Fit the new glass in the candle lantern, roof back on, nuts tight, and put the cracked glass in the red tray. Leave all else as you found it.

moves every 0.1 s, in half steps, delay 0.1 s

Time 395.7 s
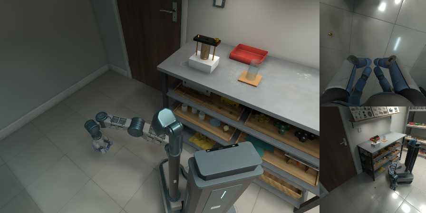C546 R388778412500600500407501463016t500482657i517500657m500517657r482500657e453721417

Re516502501
hold
Re515504496
hold
R505504505500502500500t500494500i506500500m500506500r494500500e514506498
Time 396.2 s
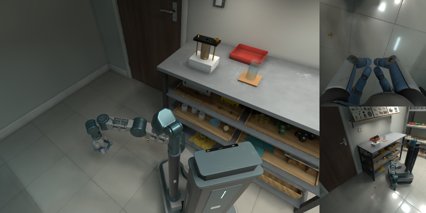C546 R388778412500600500407500463016t500482657i517500657m500517657r482500657e457721416

R523528532500516500500t500483500i518500500m500518500r483500500
R544554562500532502500
R557570581500540502500i512500500m500512500
R558572577500538500500
R558572577500538500500
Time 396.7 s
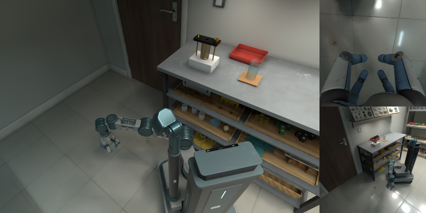C546 R397789425500600500401500485049t500466658i534500658m500534658r467500657e466732424

R558572579498540500500
R557572581498540500500
R558570579500538500500
R560570579500540500500
R556568576500538500500
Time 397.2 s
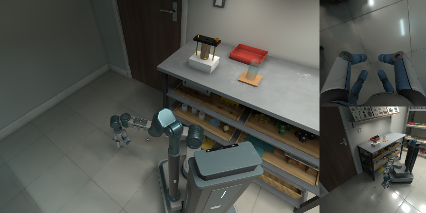C546 R412808446499600500402499520050t500465658i534500658m500534658r466500657e481750435

R544556562498530498500
R533542546498524498500e526528504
R528534537500520500500e524518492
R530536538502520500500
R540546553502526500500
